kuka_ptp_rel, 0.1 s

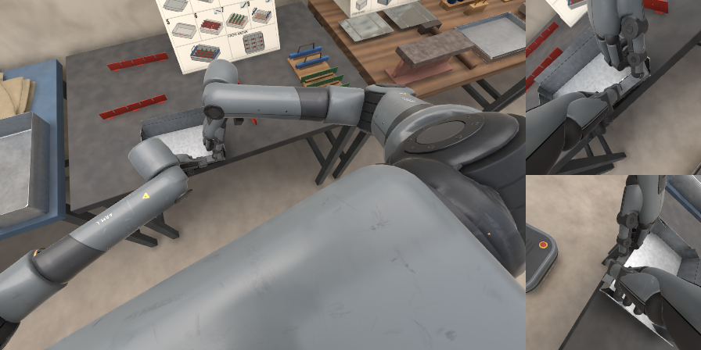R joints 34 44 -53 105 56 -78 -22, 494 -143 857, -7 -43 -90, 21 87 -44, 0, tips 67 96 79, 27 81 104, 6 83 109, -16 79 105. L joints 35 38 -71 114 28 -79 66, 430 27 840, -30 9 -95, -92 23 32, 0, tips 67 -95 79, 27 -81 105, 6 -78 112, -16 -79 105. Torso joints 725. Base. Camera 96 -28 1458, 37 -21 -91, -50 -87 0

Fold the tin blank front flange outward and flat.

L: PTP_REL {A1 -0.11, A2 -0.05, A3 -0.12, A4 -0.11, A5 -0.17, A6 0.14, A7 0.04}
